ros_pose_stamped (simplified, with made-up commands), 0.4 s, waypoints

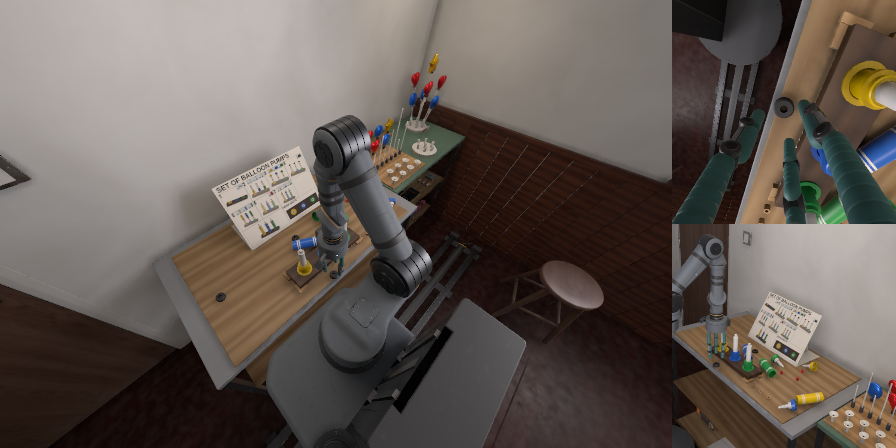R 294 -167 78, 0 0 -100, 50 87 0, 51. Base. Camera -6 115 847, 45 -44 -78, -70 -71 0
pose: {position: {x: 0.2944, y: -0.1666, z: 0.0783}, orientation: {x: -0.257, y: -0.966, z: 0.002, w: 0.001}}
gripper: {position: 0.0505}
base: {forward: 0.0000, left: 0.0000, turn_left: 0.000}

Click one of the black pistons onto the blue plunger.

pose: {position: {x: 0.2945, y: -0.1674, z: 0.0248}, orientation: {x: -0.257, y: -0.966, z: 0.002, w: 0.002}}
base: {forward: 0.0000, left: 0.0001, turn_left: 0.000}
